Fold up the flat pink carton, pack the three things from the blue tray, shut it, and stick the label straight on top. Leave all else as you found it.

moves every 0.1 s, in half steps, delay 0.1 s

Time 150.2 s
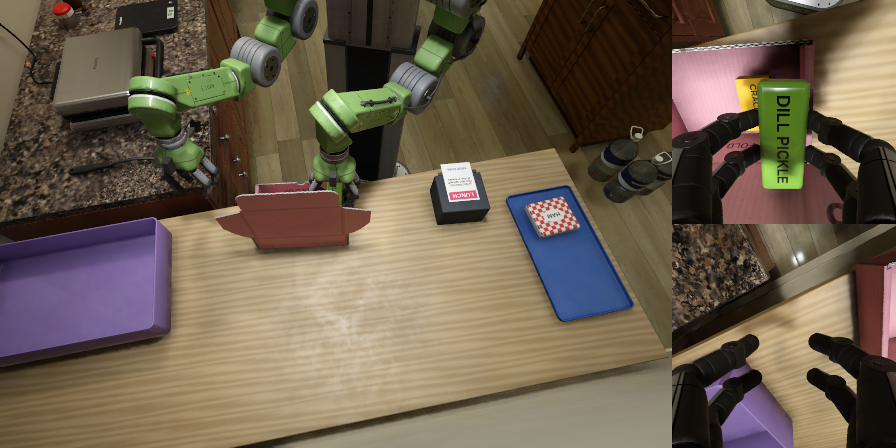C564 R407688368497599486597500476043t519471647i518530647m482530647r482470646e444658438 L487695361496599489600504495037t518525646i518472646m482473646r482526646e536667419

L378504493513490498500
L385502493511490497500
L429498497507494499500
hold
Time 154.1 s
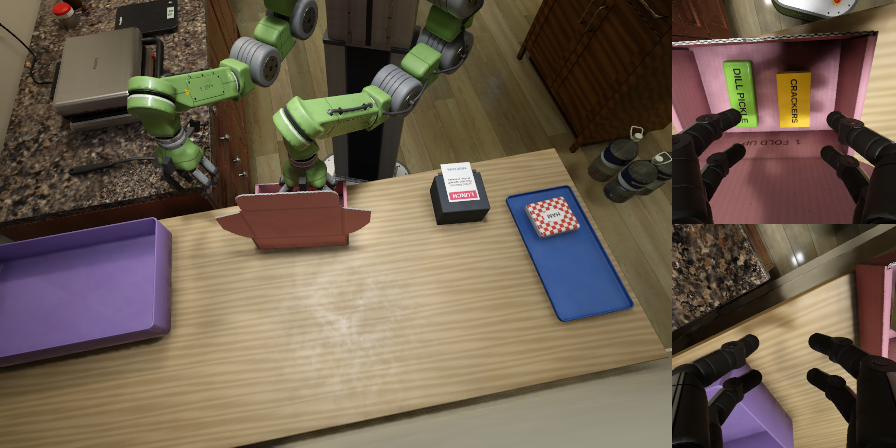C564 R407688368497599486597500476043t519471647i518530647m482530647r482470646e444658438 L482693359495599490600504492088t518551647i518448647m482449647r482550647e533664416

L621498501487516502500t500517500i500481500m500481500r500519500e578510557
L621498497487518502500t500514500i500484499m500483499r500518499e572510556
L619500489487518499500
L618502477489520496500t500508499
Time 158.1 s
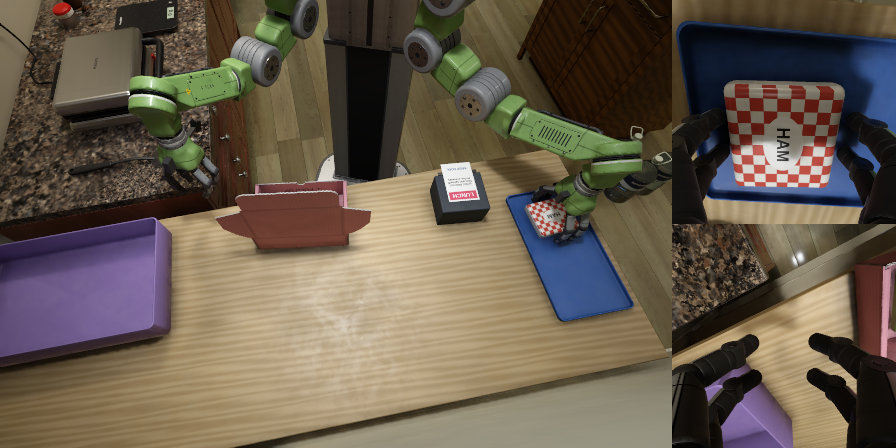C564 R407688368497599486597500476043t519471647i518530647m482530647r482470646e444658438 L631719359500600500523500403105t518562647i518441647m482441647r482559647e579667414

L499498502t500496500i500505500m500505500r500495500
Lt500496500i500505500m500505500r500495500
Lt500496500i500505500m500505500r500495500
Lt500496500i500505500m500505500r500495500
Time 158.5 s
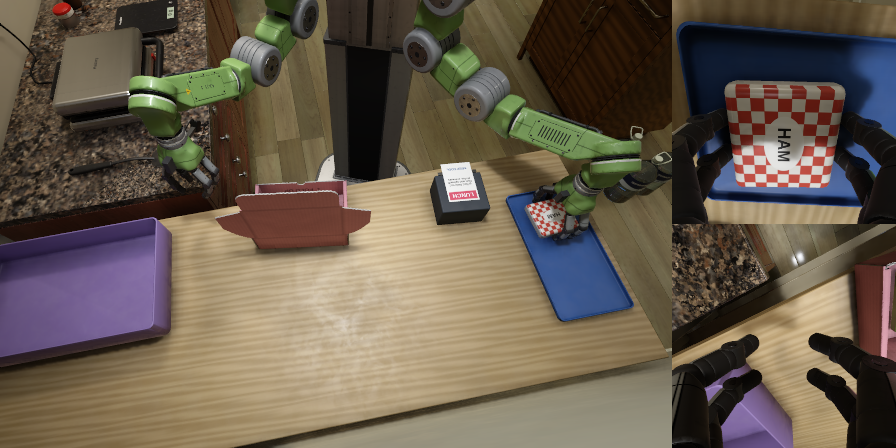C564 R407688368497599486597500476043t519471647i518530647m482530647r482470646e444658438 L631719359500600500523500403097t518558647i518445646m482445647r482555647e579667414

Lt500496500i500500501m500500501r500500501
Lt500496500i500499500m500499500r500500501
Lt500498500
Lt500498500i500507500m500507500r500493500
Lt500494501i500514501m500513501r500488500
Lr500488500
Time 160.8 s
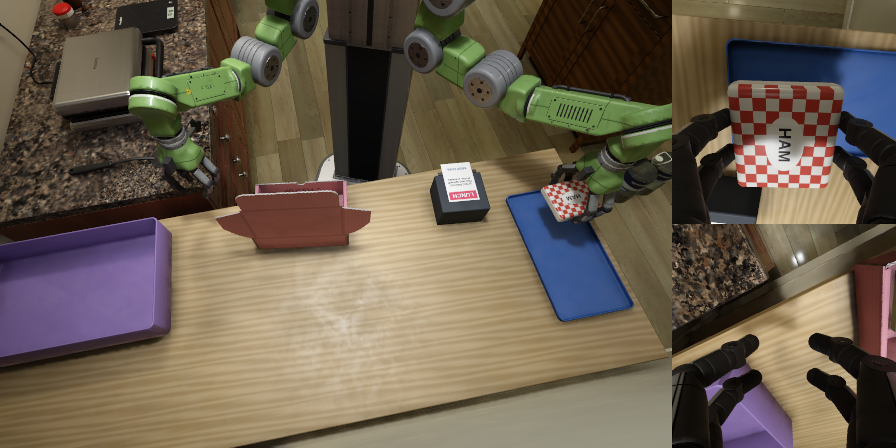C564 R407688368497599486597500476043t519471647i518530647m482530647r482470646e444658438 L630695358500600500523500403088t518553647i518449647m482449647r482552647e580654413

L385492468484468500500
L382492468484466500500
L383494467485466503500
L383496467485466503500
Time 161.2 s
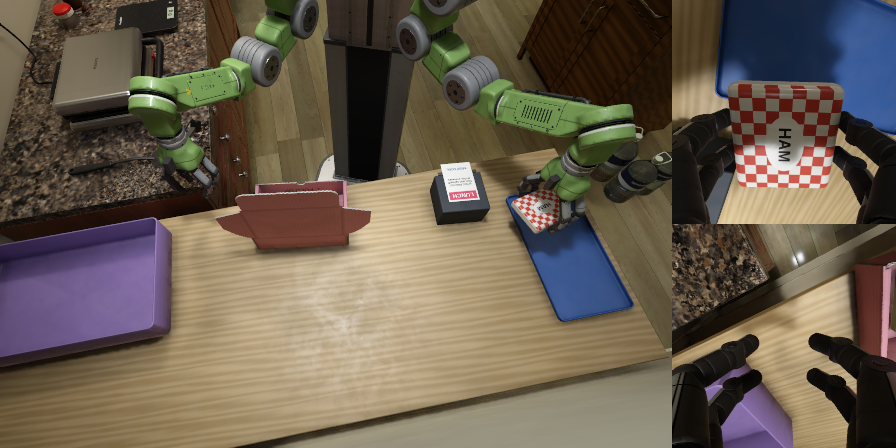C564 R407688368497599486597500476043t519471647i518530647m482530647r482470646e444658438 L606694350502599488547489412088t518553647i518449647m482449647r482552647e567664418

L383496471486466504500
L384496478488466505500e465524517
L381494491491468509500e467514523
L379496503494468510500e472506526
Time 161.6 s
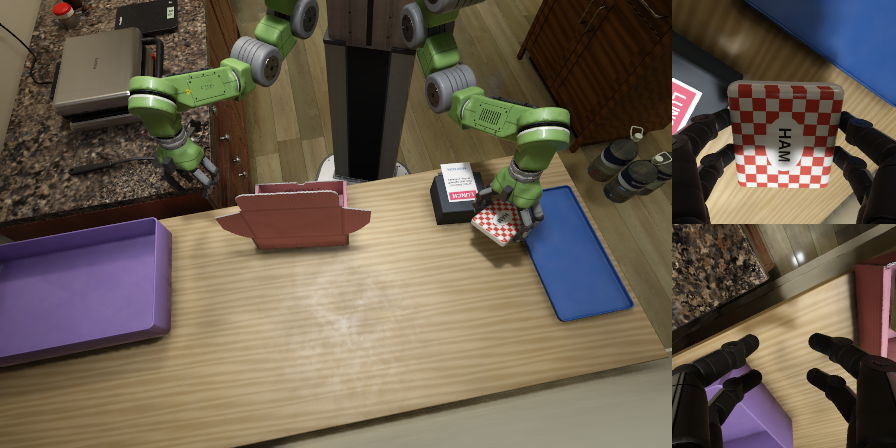C564 R407688368497599486597500476043t519471647i518530647m482530647r482470646e444658438 L584693344504598480565482426088t518553647i518449647m482449647r482552647e561669421

L382496518498470512500e476504530
L384496527498472515500e481504530
L387498533500472516500e484504528
L385500537502472517500e486502524
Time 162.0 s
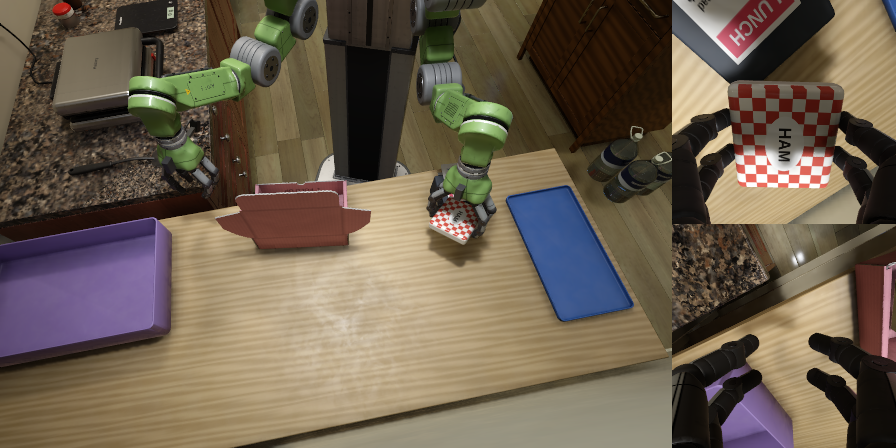C564 R407688368497599486597500476043t519471647i518530647m482530647r482470646e444658438 L558693347501597477581486444088t518553647i518449647m482448647r482552647e555670428

L387500538502472517500e491500520
L388498536502474517500e490500513
L385498534505474516500e490498501
L385500529507474513500e484500488
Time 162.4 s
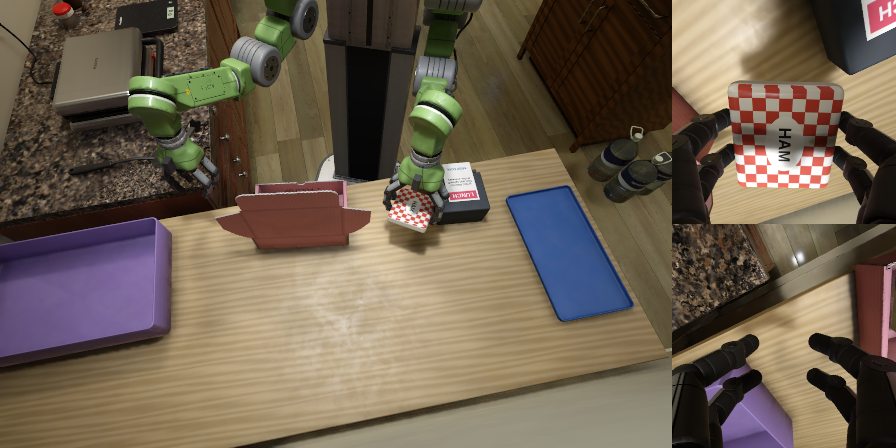C564 R407688368497599486597500476043t519471647i518530647m482530647r482470646e444658438 L534693354495597478592496462088t518553647i518449647m482449647r482552647e553671433

L384502522507476508500e474494474
L381504516509478505500e462488462
Re500500500 L380504510512478502500e450480451
L377504507516480500500
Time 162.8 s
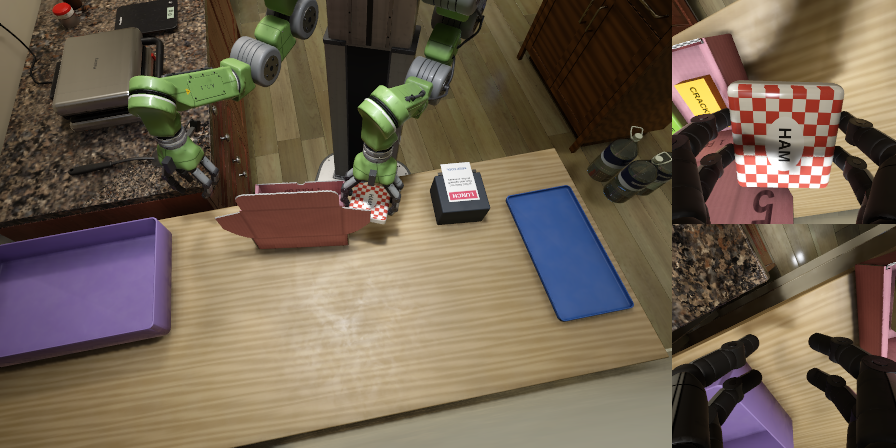C564 R407688368497599486597500476043t519471647i518530647m482530647r482470646e444658438 L509694359494598482598503480088t518553647i518449647m482449647r482552647e548669428

L379504503515482497500
L378504500515482497500
L381504500515482497500
L390502500515482497500
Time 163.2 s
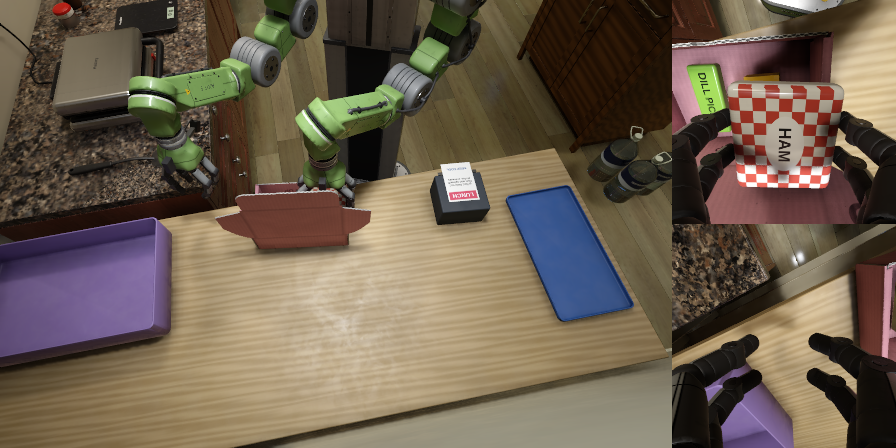C564 R407688368497599486597500476043t519471647i518530647m482530647r482470646e444658438 L482696360498600493600501495088t518553647i518449647m482449647r482552647e532664416

L431500500
L477496501503496502500
L502496501
hold
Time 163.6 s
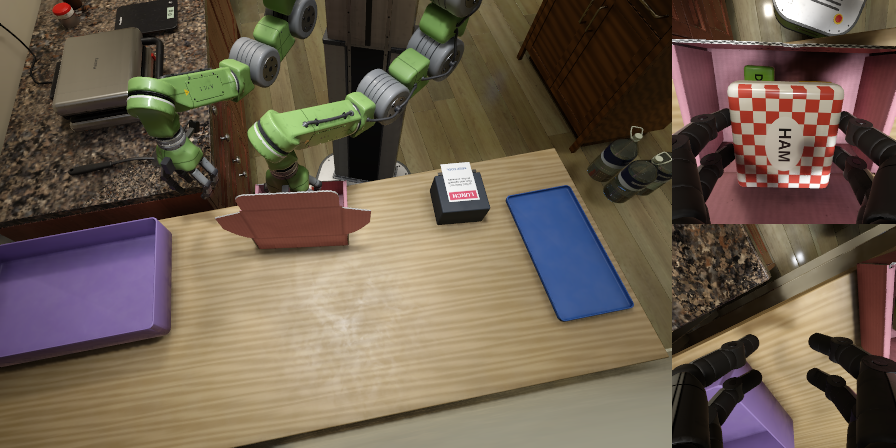C564 R406689368497599486597500476043t519471647i518530647m482530647r482470646e444658438 L467697360501600500600499504088t518553647i518449647m482448647r482552647e520660409

L504502500
L503522499
L502546501497500501500e508526507
L503556502e515526511
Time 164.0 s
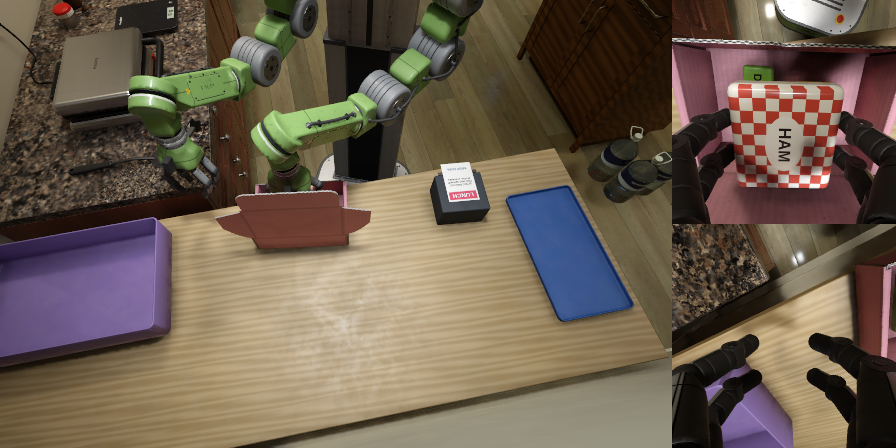C564 R407688369497599486597500476043t519471647i518530647m482530647r482470646e444658438 L467698360500600500600500504088t518553647i518449647m482448647r482552647e520662408

L505554503499500502500
L506542501
L504528500
L503522502499500502500
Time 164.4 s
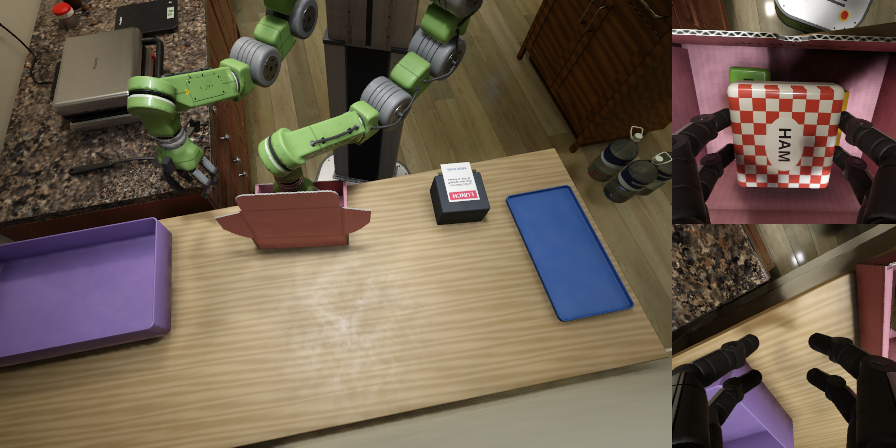C564 R407688368497599486597500476043t519471647i518530647m482530647r482470646e444658438 L468710360500600500600500504088t518553647i518449647m482448647r482552647e523668410

L501516503
L502508501
L502500501
hold
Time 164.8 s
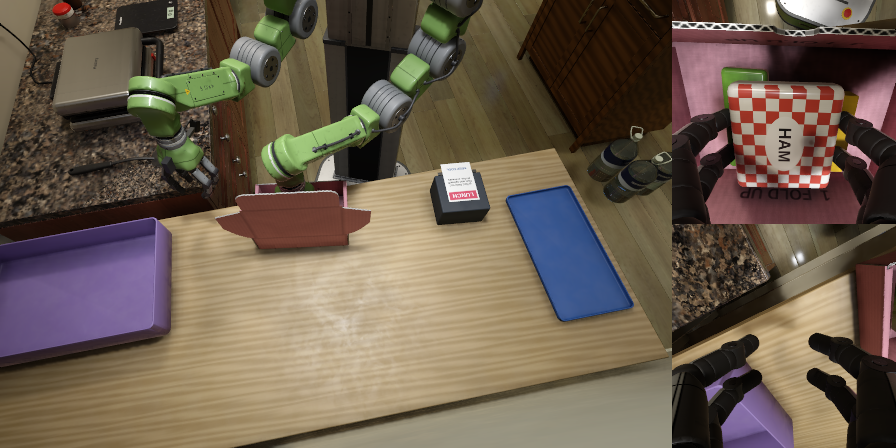C564 R407688368497599486597500476043t519471647i518530647m482530647r482470646e444658438 L467714360499600499600501504088t518553647i518449647m482448647r482552647e523671411

hold
Lt500497500i500505500m500505500r500494500
L503490502t500501500i500500501m500500501r500500501
L503458502i500499500m500499500r500501500
L502422501t500502500i500499500m500499500r500502500
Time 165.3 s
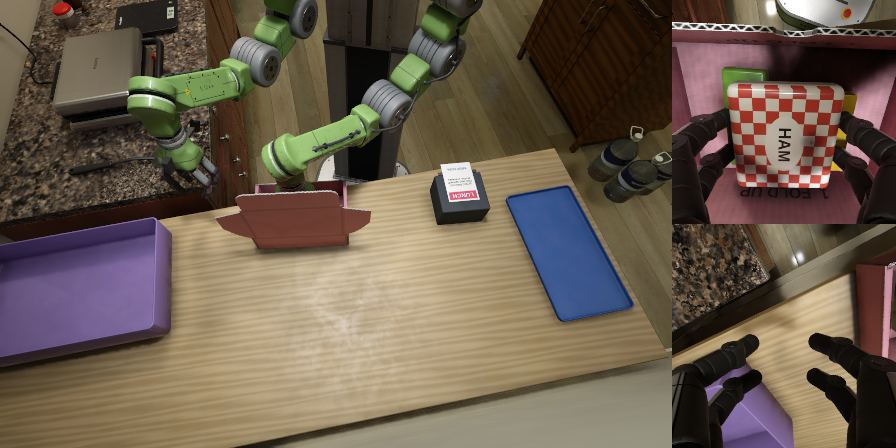C564 R407688368497599486597500476043t519471647i518530647m482530647r482470646e444658438 L468713360499600499600501504091t518554647i518447647m482447647r482554647e523670411

L502404501t500502500i500498500m500498500r500502500
L501410503t500503500i500498500m500497500r500503500
L503446502t500508500i500491500m500491500r500508500
hold
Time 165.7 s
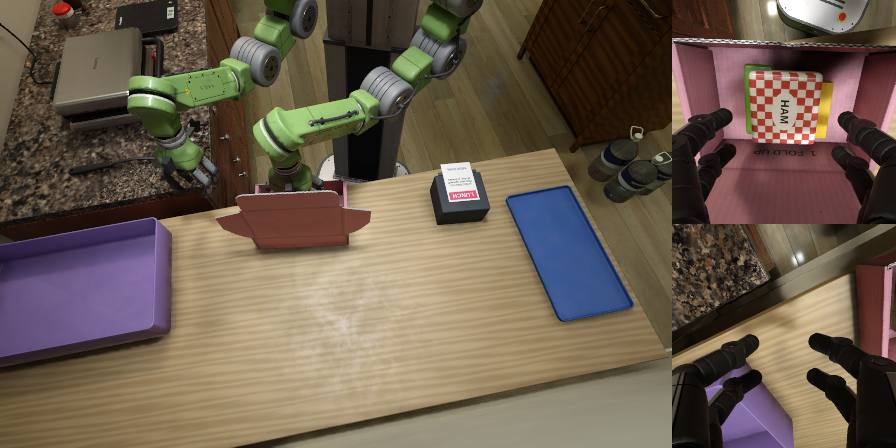C564 R407688369497599486597500476043t519471647i518530647m482530647r482470646e444658438 L468694360499600499600501504098t518558647i518444647m482443647r482557647e522658409

L502498501
hold
hold
L503500502 B497495504
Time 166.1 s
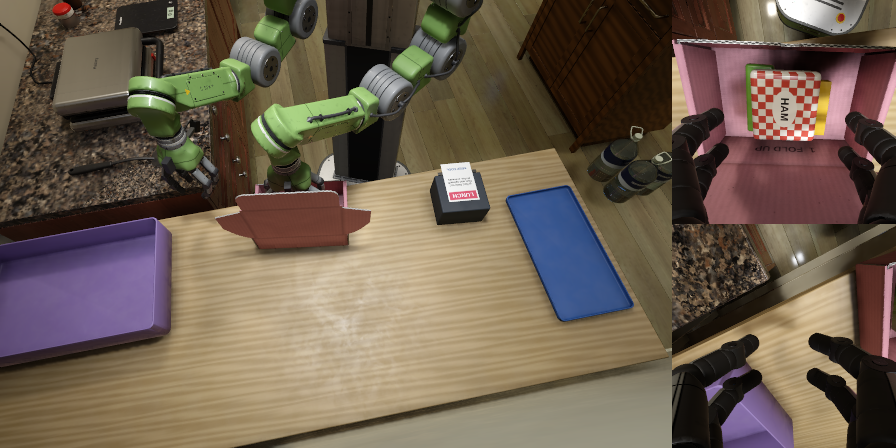C564 R407688368497599486597500476043t519471647i518530647m482530647r482470646e444658438 L467694360499600499600501504109t518563647i518438647m482438647r482562647e521658409

B493485512
B487473521
B482462528
B478454535
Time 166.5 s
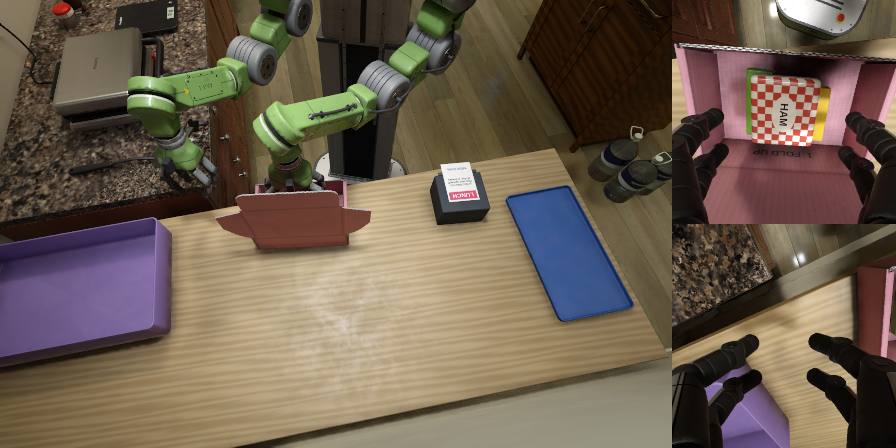C564 R406688369497599487598501480043t519471647i518530647m482530647r482470646e440658440 L467694363499600500600501508109t518563647i518438647m482438647r482562647e519658414

B476448540
B475445542
B475444542
B476447540
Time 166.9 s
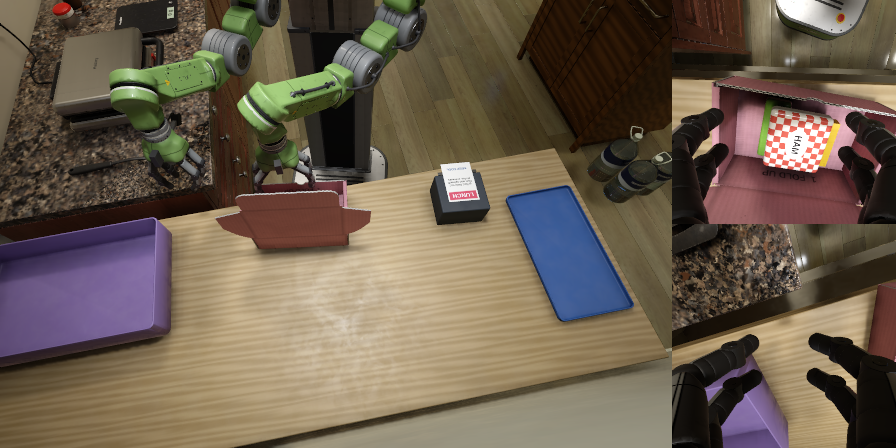C564 R397688373499599486600500492043t519471647i518530647m482530647r482470646e425658446 L459694374499600499598501520109t518563647i518438647m482438647r482562647e506658430

B478452537
B481460531
B485469524
B490480516
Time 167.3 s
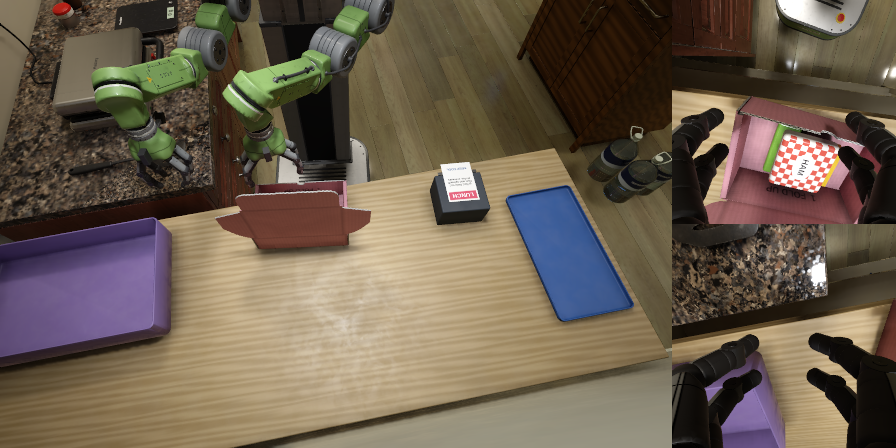C564 R390688375501599486600500502043t519471647i518530647m482530647r482470646e410658451 L451694382500600499595501530109t518563647i518438647m482438647r482562647e492658443

B496491507
R507498499
hold
hold
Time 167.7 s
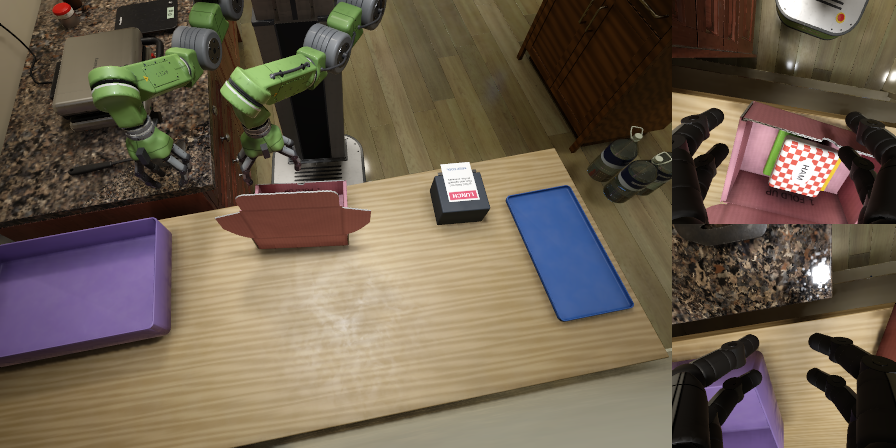C564 R390688374501599486600500504043t519471647i518530647m482530647r482470646e406658452 L451694383499600499595501532109t518563647i518438647m482438647r482562647e489658446

hold
Le500484500
Re499502497 Le503478504
hold
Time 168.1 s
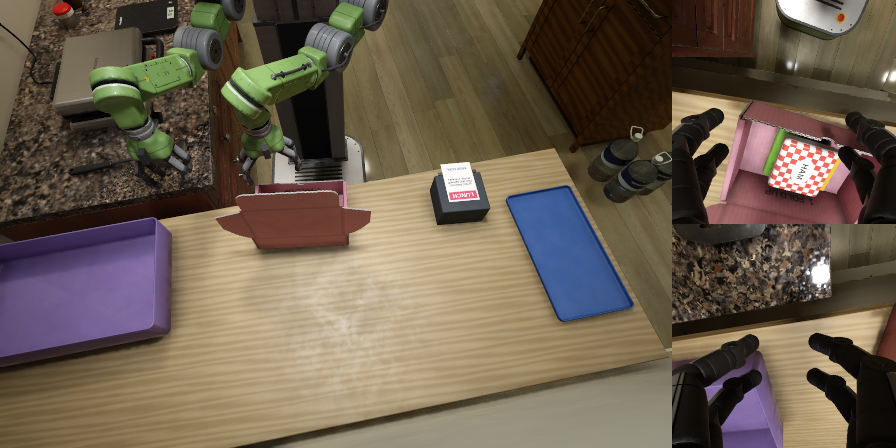C564 R390688375501599486600500504043t519471647i518530647m482530647r482470646e406658452 L451694384500600499595501532109t518563647i518438647m482438647r482562647e489656447

hold
hold
R525484491498474499500t500502500i500497500m500498500r500502500 L531484490496528503500t500496500i500501500m500501500r500499500
R547472483499446497500t500503500i500495499m500496500r500504500 L558470478495554504500t500490500i500506500m500506500r500493500
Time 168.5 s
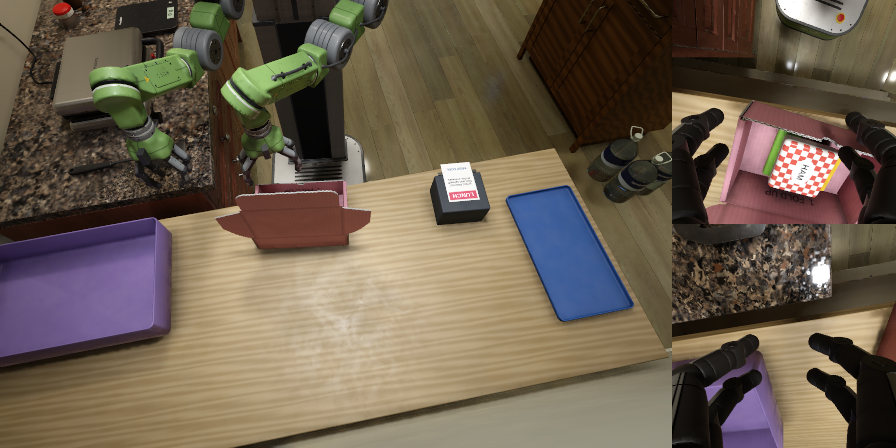C564 R392687374502599486599500511043t519471647i518530647m482529647r482470646e406658451 L453693382499600498597502524108t518562647i518438647m482438647r482562647e490655447

R558466478499436497500t500512497i500483495m500484496r500516496e506474473 L573464472494566506500t500487500i500511500m500510500r500489500
R559466476497436498500t500501500i500498500m500499500r500501500e506478469 L575466473493566505500i500511500m500510500r500489500e520484497
R558466475497436496500t500499501m500501501r500499501 L573466472493566505500t500494500i500511500m500510500r500489500
R557468477497434496500t500496501m500506502 L571466471493566505500i500511500m500511500r500489500
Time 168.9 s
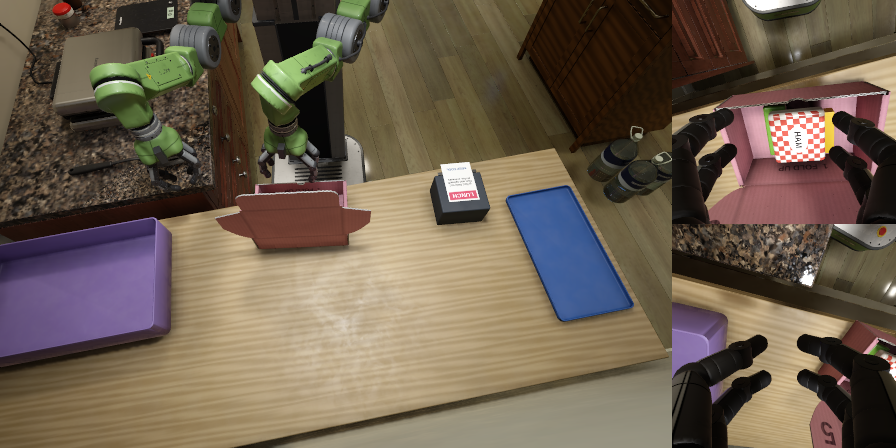C564 R403681369509599487586498551028t519477646i518521645m482522645r482478645e407653447 L466686377494600495598505482086t518550647i518448647m482447647r482552647e496651447

R555466476497436496500 L570466473493566505500t500497500i500511500m500511500r500489500
R554466478497436496500e505478480 L570466473494566503500t500495500i500511500m500511500r500489500e529474482
R557466477497436496500 L570464473494566503500t500493500i500511500m500511500r500489500
R558466475499436497500 L571464471493566505500t500492500i500512500m500512500r500488500
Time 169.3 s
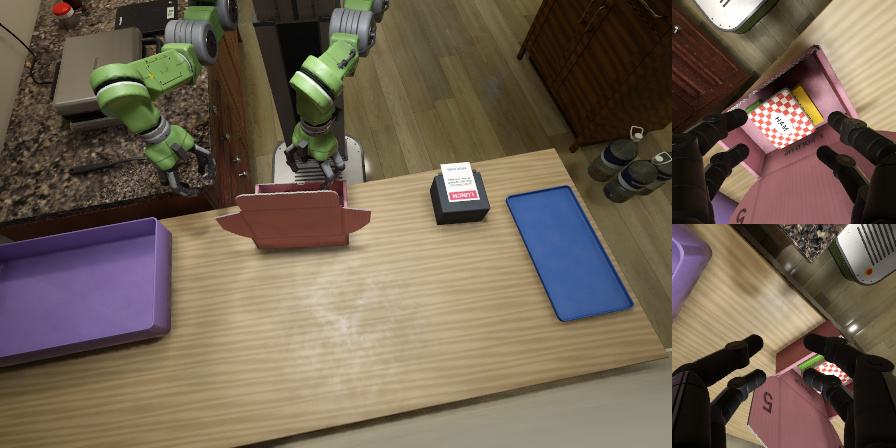C564 R415675364517598492552498585035t519474646i518526647m482526647r482474647e409645440 L481679370488599495578507437069t518545647i518461647m482460647r482539647e503646445

R559466469499436497500e509470475 L571466471493568505500t500491500i500512500m500512500r500489500e530466471
R556466462497438498500 L571466471493566505500t500488500i500506500m500506500r500494500
R544470447497450498500 L570464468493566505500t500488500i500505500m500506500r500495500
R530474434499466497500 L567464462493564505500t500497499i500507498m500507498r500493498e531462449
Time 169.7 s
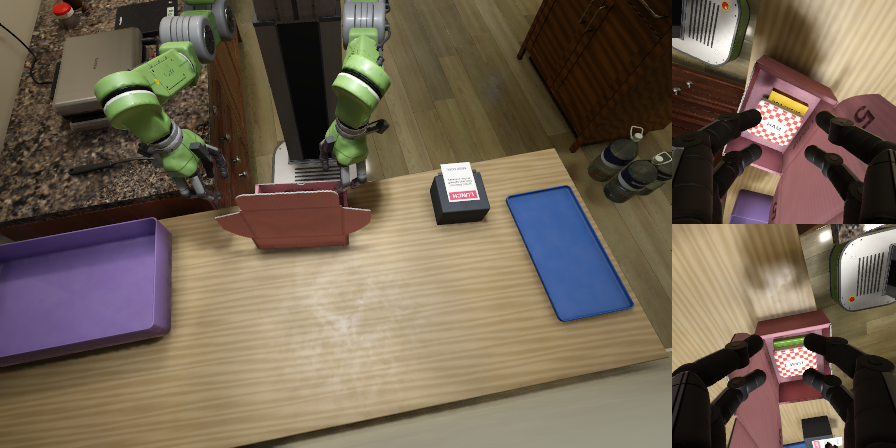C564 R427668356520598500508498600035t519474646i518526647m482526647r482474647e413635430 L496672364481598498538506408045t518533647i518472647m482471647r482528647e509638439

R515482424498482499500 L555468446494552503500t500488497i500522493m500523493r500478493e526468434
R505486425e503468429 L540472429495538502500t500497500i500500499m500501500r500500499e513482457
R499492453 L522480420496522500500t500491499i500508498m500509498r500492498
R497496485 L507486422t500502501i500489503m500489503r500511503
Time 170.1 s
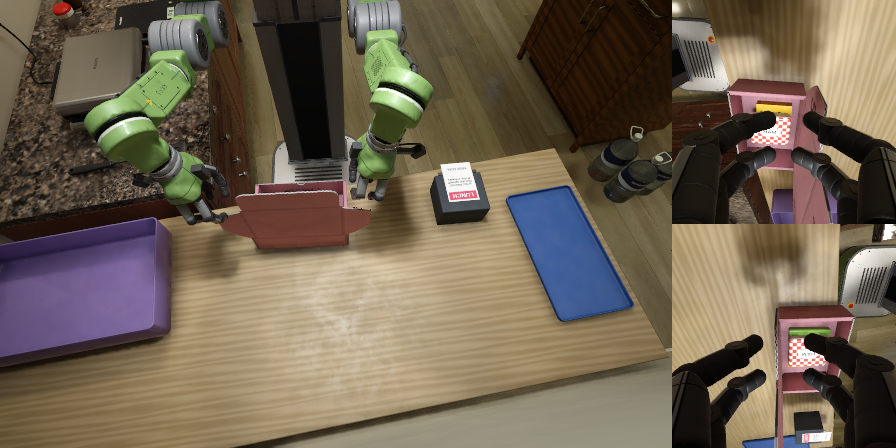C564 R431664340520598503496497600035t519474646i518526647m482526647r482474647e415626414 L507666351479598501505502400026t518524646i518483644m482483645r482517644e515629426

L499488453t500502501
hold
hold
L500500504
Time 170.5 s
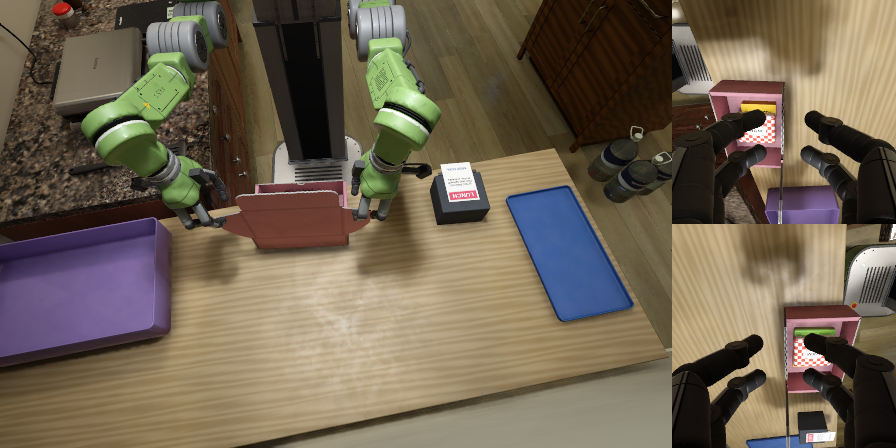C564 R430664340521598502497499600035t519474646i518526647m482526647r482474647e415626413 L507664342479598502503502400035t518526647i518475646m482475647r482525646e516625416

hold
hold
hold
hold
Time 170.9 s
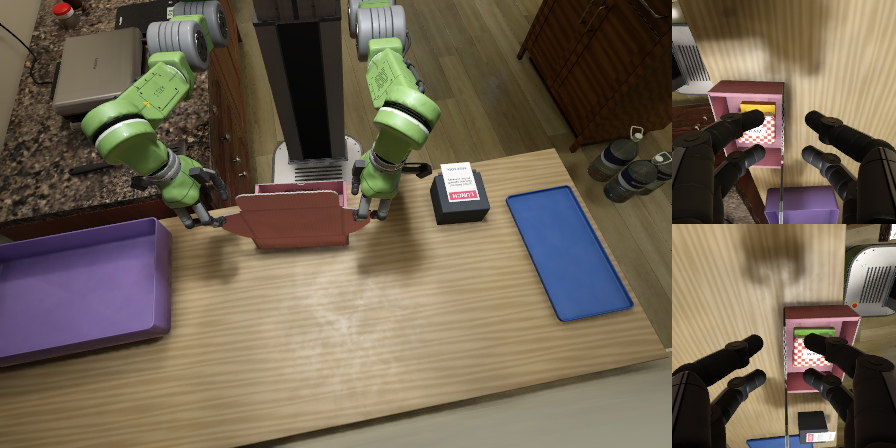C564 R430664339521598502497498600035t519474646i518526647m482526647r482474647e415626413 L508665342479598501503502400036t518526647i518475646m482475647r482525646e516625416

L497498505
L496498507
hold
hold
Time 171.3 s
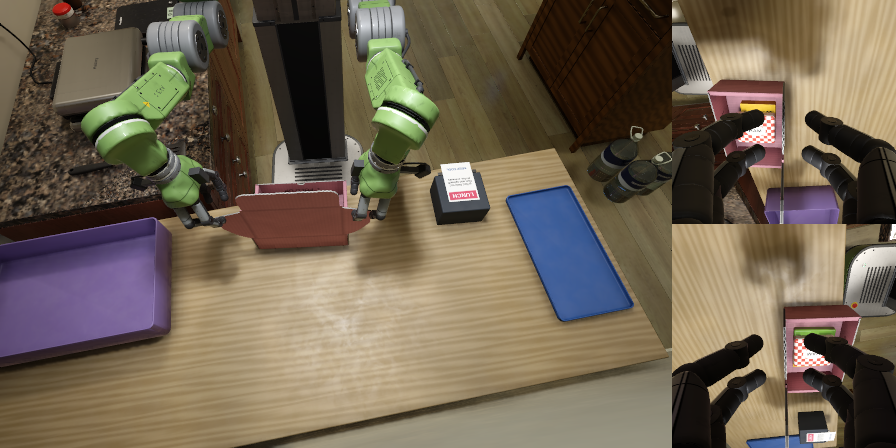C564 R430664340521598502497499600035t519474646i518526647m482526647r482474647e415626413 L507665342479598501503502400036t518526647i518475646m482475647r482526646e516625416

hold
R504516505t500504500i500495500m500495500r500505500 L497514505t500495500i500504500m500505500r500496500
R508532507500498500500 L495530509500498500500
R509540508t500504500i500495500m500495500r500505500 L496540511t500495500i500504500m500505500r500496500
R510536506498498499500t500504501i500494500m500494500r500505500 L497538510500498500500t500495500i500504500m500505500r500496500
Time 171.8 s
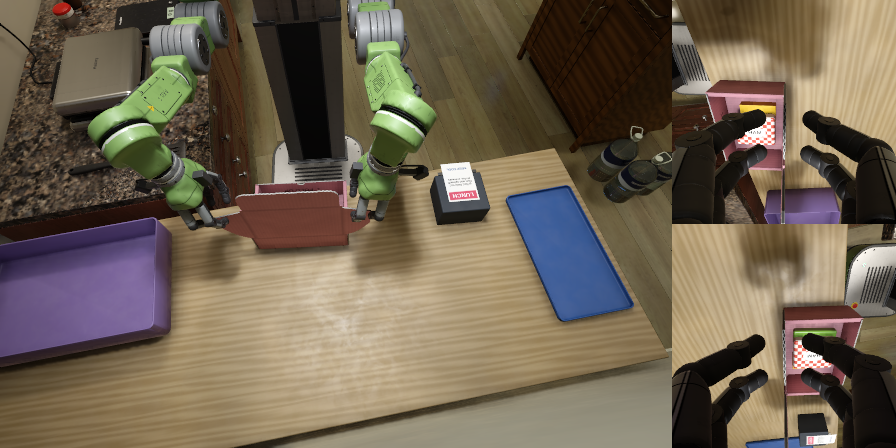C564 R431668340521598502497498600030t519477646i518523647m482523647r482477647e415629413 L507668343479598501504502400030t518522647i518477646m482477647r482523646e515628417

R510538506498498499500t500504500i500495500m500495500r500505500 L495538509t500495500i500504500m500505500r500496500
R510536506500498500500t500505500i500494500m500494500r500505500 L495534509498498499500t500495500i500504500m500505500r500496500
R507522504t500506500i500494500m500494500r500506500 L496522507t500495500i500504500m500505500r500496500
Ri500494500m500494500r500505500 Lt500495500i500504500m500505500r500496500
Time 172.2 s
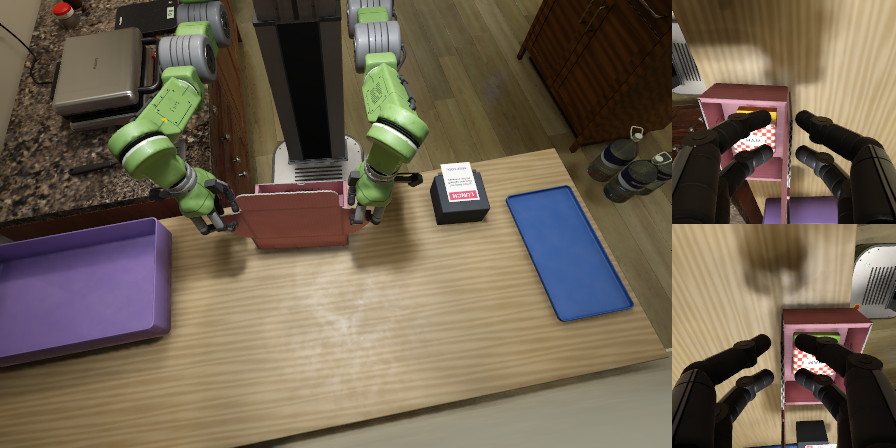C564 R433676340521598502495499600019t519482647i518517647m482517647r482483647e416635414 L506676344479598501505502400020t518517647i518481646m482483647r482519646e515635418

Rt500505500i500494500m500494500r500506500 Lt500495500i500504500m500505500r500496500
Rt500505500i500494500m500494500r500506500 Lt500495500i500504500m500505500r500496500
Rt500505500i500494500m500494500r500506500 Lt500497500i500504500m500505500r500496500
R499498506500504500500t500505500i500494500m500494500r500506500 L501498507499496502500t500501500i500504500m500505500r500496500
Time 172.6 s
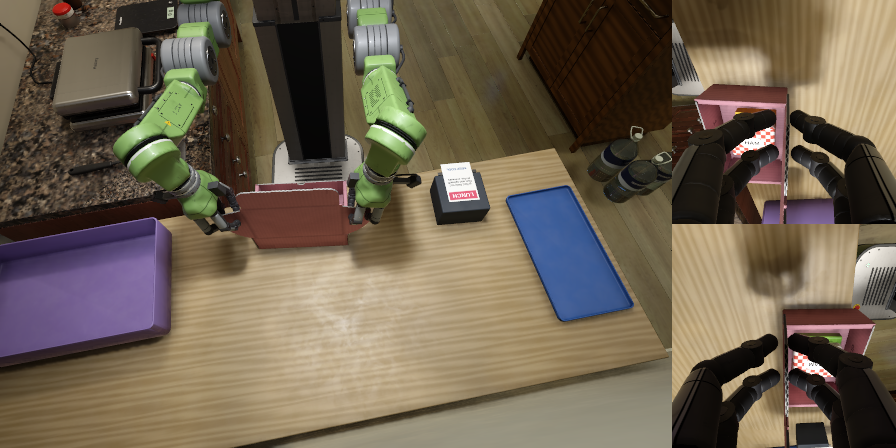C564 R434677340521598502495499600006t519488647i518510647m482510647r482489647e417636414 L505677344480598500505501400010t518511647i518486646m482488647r482514646e515636419

R500498516498528499500t500505500m500499500r500505500 L498498515499470502500i500504500m500505500r500496500
R501498526496556500500t500506497i500490495m500490495r500510495 L497498526497444501500i500504500m500505499r500496500
R505500532496570500500t500519489i500473483m500471482r500527483 L493498533496430500500i500504500r500495500
R508500534496574500500t500530479i500459468m500456466r500539469 L488500534496426500500i500504500m500501499r500495500
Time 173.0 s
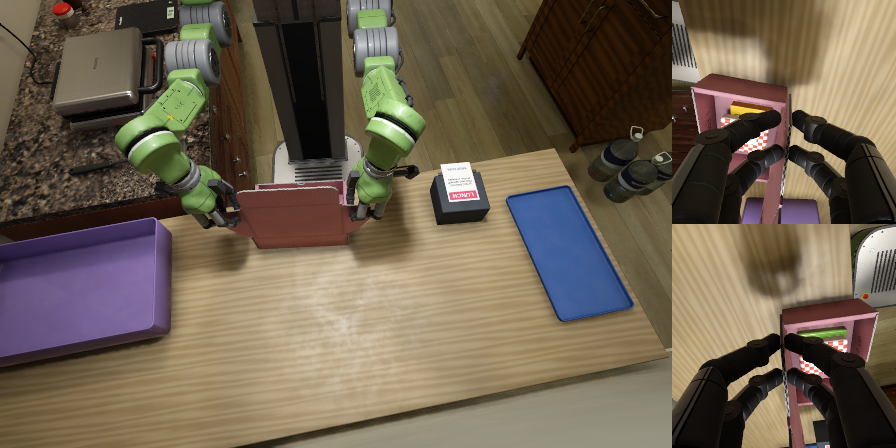C564 R434677343520598495522501598000t519491647i518506647m482509647r482494647e417645421 L505677347480598493532500405007t518514647i518491646m482493647r482510647e514645426

R512498532497574498500t500533476i500458464m500453461r500541465 L485500531497426501500i500505500r500501500
R517500528495576497500t500532477i500458465r500541466 L483502527496426503500t500490496i500508496m500511495r500491496
R519502524494576494500m500455463 L479504525494426503500t500477488i500525484m500530482r500473484
R522502526494574494500 L477504524493426505500t500466479i500537470m500543467r500459469
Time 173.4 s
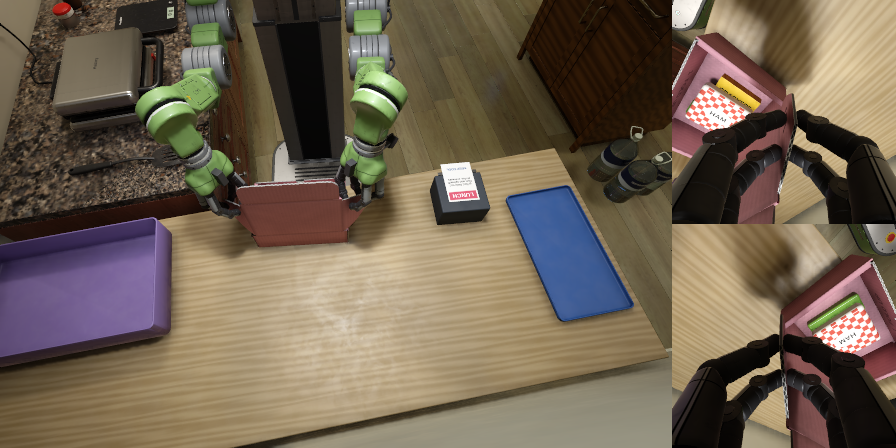C564 R435677348516597482565503576000t519493646i518505646m482507646r482495646e418653427 L503677352486597481573497431003t518515648i518496646m482492647r482509647e512653432

R522500526492572493500t500531478 L477502521493426505500t500467478i500537468m500546462r500457465
R524502523491570492500 L476502519492430507500i500537470
R523504520489564491500 L477504517489436508500t500469480m500544463r500458466
R521506519486556492500 L479506518487444507500
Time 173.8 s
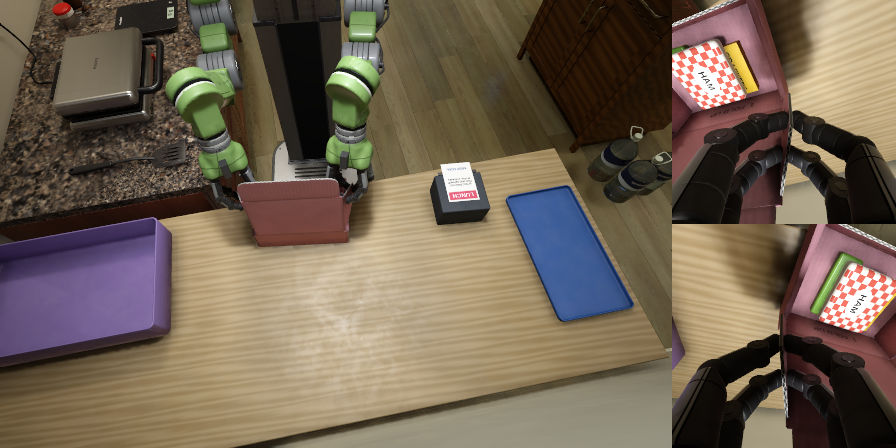C564 R440678353506595469597502525000t519493645i518505646m482507646r482495646e423664435 L498678356497595468599498485000t519510645i518498643m482495646r482507645e506665439

R515510522481540494500 L484510521481458505500
R509514528475524495500 L488514525475476504500e495550554
R504520534468512496500 L491518532469490503500
R501524535463504497500 L497524535465496501500
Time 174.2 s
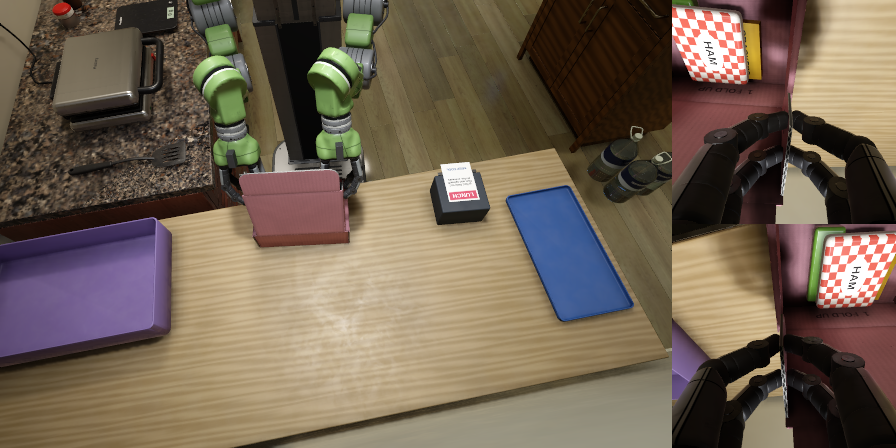C564 R442680357501590457600499500000t519493645i518505646m482507646r482495646e424672442 L495680360504590456599501510000t519510645i518498643m482495646r482507645e504672446

R500528532463500497500 L498526533463500497500
R499530530462498499500 L497530530463502497500
R498532529463498500500 L498530529464502498500
R498530524465496501500e464528601 L498528524467504498500
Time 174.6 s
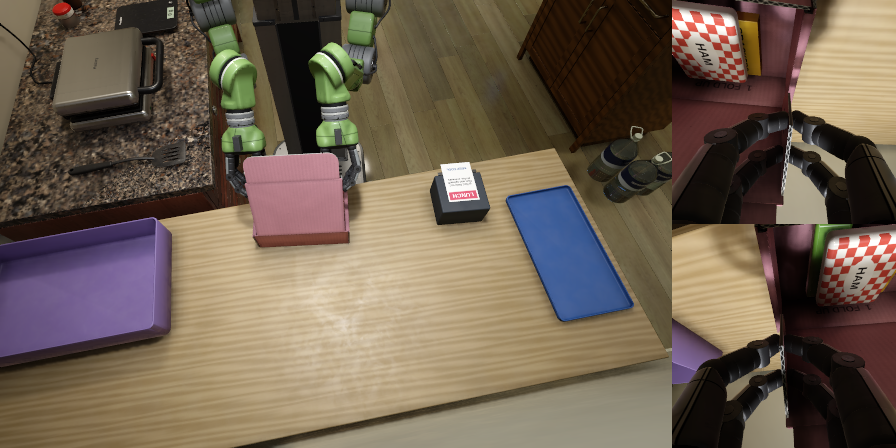C564 R442685363502575434600497499000t519493645i518505646m482507646r482495646e420687460 L495686366505575434599503511000t519510645i518498643m482495646r482507645e507686466

R499524518474494501500 L499522518474504497500
R500518512481496501500 L499514513483504497500
R500510504490498501500 L499508506492502498500
hold
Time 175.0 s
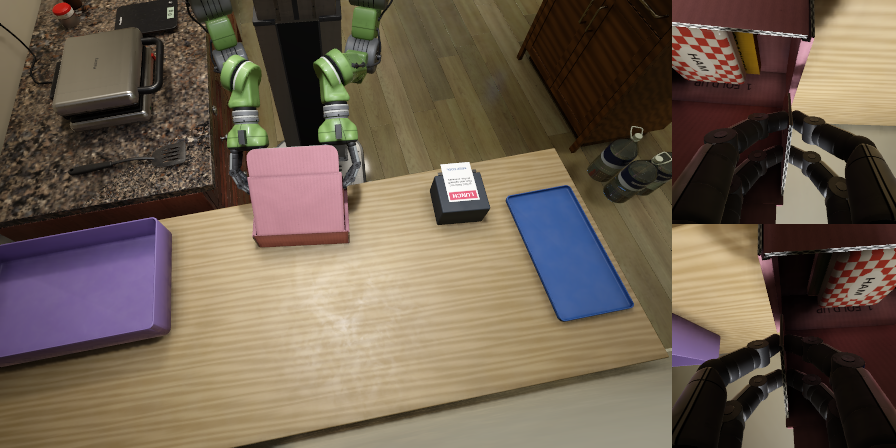C564 R442690367503561421600497502000t519493645i518505646m482507646r482495646e414691477 L495690370505561421600503508000t519510645i518498643m482495646r482507646e511692482

R500502500
hold
Lt500476487i500530479m500536475r500465476
Lt500491497i500511495m500514494r500486494
L497498501t500501500i500500501m500499500r500500501
Lt500501500i500499500r500501500
Lt500501499i500498499m500498499r500501499
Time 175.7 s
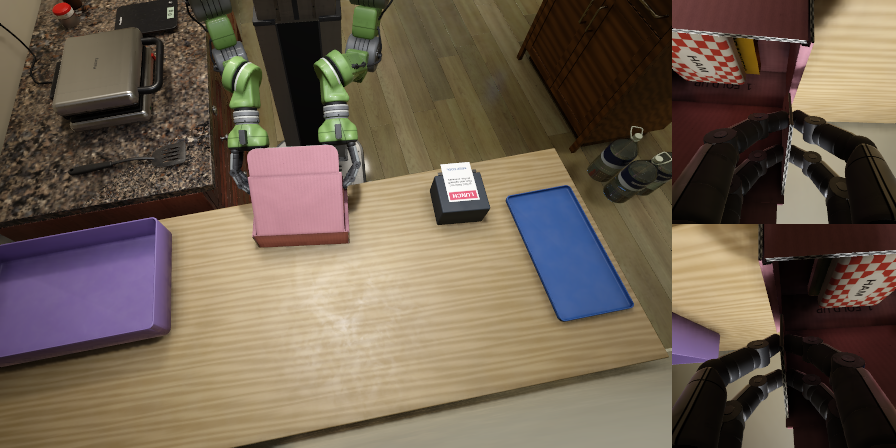C564 R442690367503560420600497502000t519493645i518505646m482507646r482495646e414692478 L495690370505560420600503508000t519512646i518497644m482494646r482509647e511692483

Lt500501499i500498499m500498500r500501499
Lt500505499i500492500m500493500r500506499
Ri500458467m500455462 Lt500512500i500483502m500485501r500513500
Lt500516500i500481502m500483500r500517499
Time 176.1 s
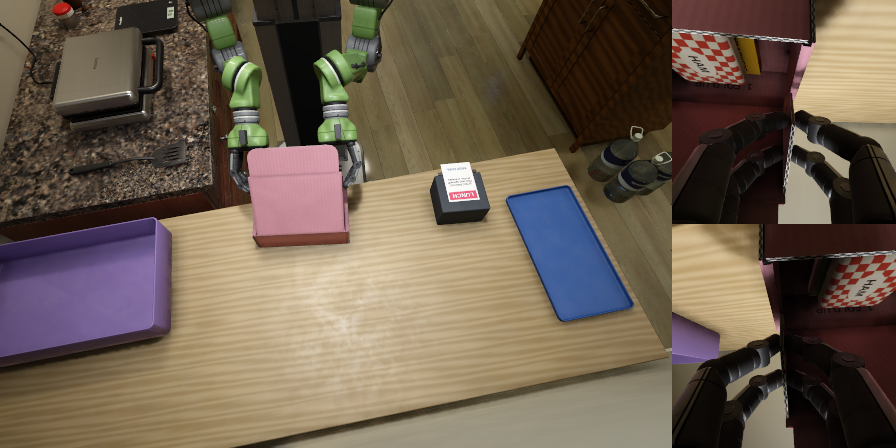C564 R442690367503560420600498502000t519493645i518505646m482507646r482495646e414692478 L494690370505560420600503508005t519515646i518495644m482491646r482512646e511692483

Lt500509500i500485502r500511500
Lt500502500m500493500
Lt500497501i500496501r500501501
hold
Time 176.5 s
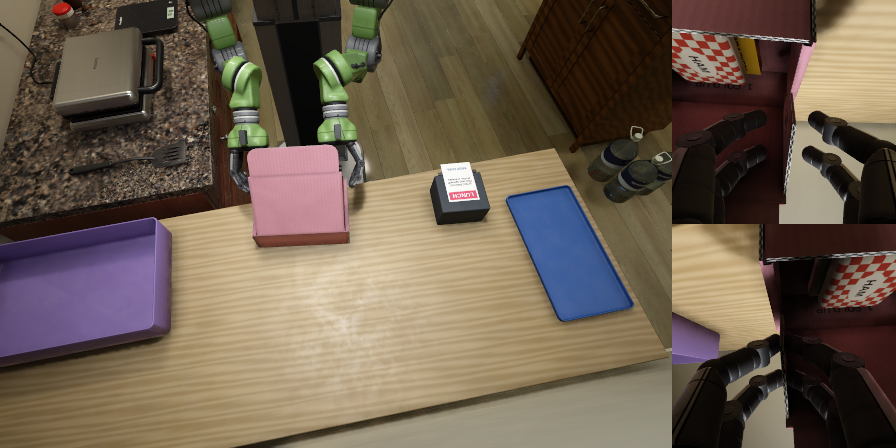C564 R442690367503560420600498502000t519493645i518505646m482507646r482495646e414692478 L494690370505560420600503508036t519528646i518476646m482475646r482526646e511692483

L501498503
Li500499500m500499500
L501498503
L501496507
L500482525
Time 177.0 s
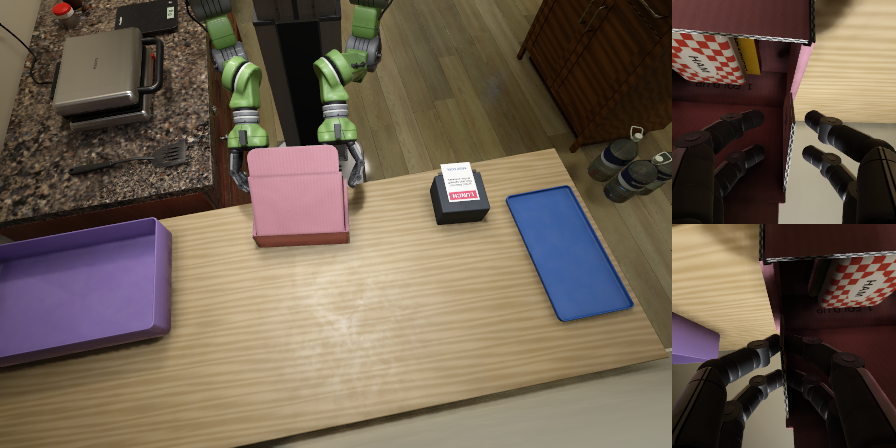C564 R442690367503560420600498502000t519493645i518505646m482507646r482495646e414692478 L494690370505560420600502508036t519526647i518474647m482474646r482526647e511692483

L499466543
L497460554
L496456555499504497500
L498444549502518480500
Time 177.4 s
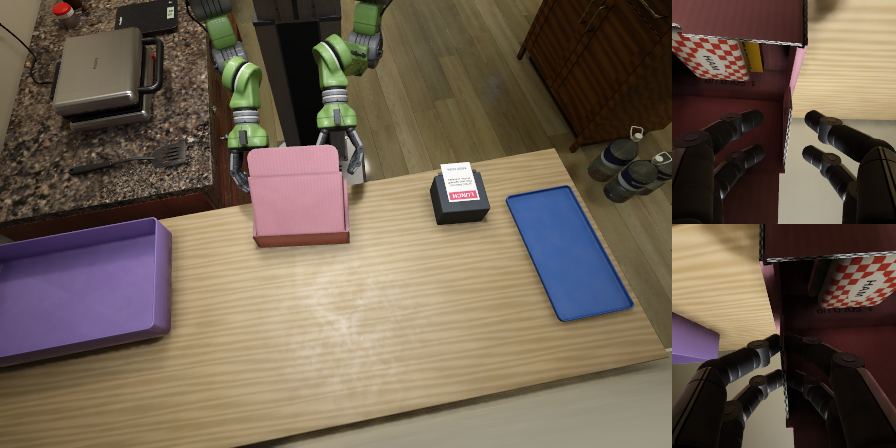C564 R442690367503560420600498502000t519493645i518505646m482507646r482495646e414692478 L494684378505560420600503508036t519526647i518474647m482474646r482526647e513691487

L498430540504532464500
L498424536505538455500
L497428535506540453500
L489442524506540453500
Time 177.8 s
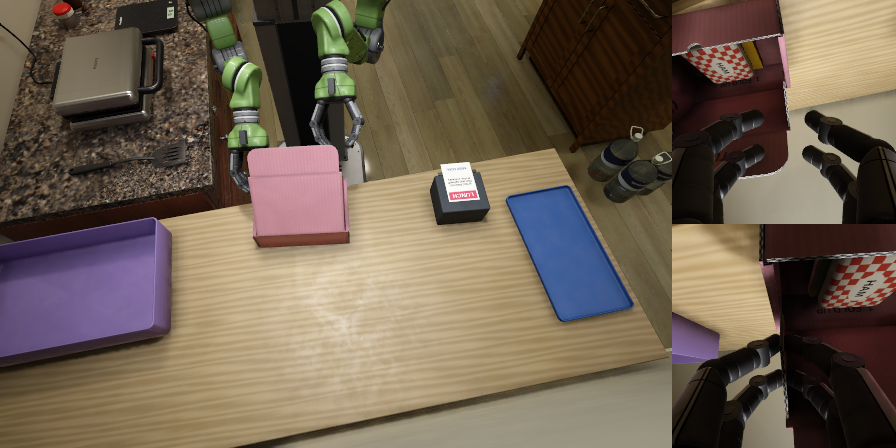C564 R442690367503560420600498502000t519493645i518505646m482507646r482495646e414692478 L494669388502561421596476484036t519526647i518474647m482474646r482526647e512685486

L481458510506540453500
L471476498506540453500
L465486492504540452500
L461492487504540452500
